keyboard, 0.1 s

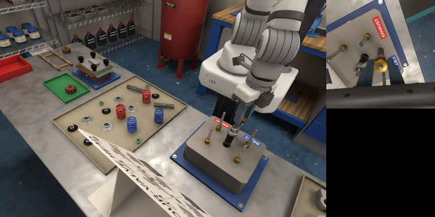R 261 399 405, 0 100 0, 87 0 50, 26. Base. Camera 570, 4 68 73, 100 -6 0

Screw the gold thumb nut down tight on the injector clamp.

> e10 x26
